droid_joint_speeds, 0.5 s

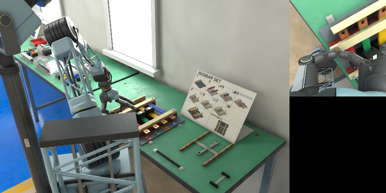R joints -23 39 -32 112 14 34 72, 674 -73 78, 1 -20 -98, 7 -98 20, 2, tips 0 -14 158, 30 123 158, 0 11 160, -30 122 159. Torso joints 480. Base. Camera -882 -93 1066, 86 -9 -49, -13 -99 -4

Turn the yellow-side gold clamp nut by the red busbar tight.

[0.48, -0.21, 0.55, 0.19, -0.35, -0.40, -1.29, 0.91, 0.000, -0.004, 0.002, 0.000, 0.000, 0.000, 0.000, 0.004, 0.000, 0.000, 0.000, 0.000, 0.000, 0.000, 0.000, 0.000]
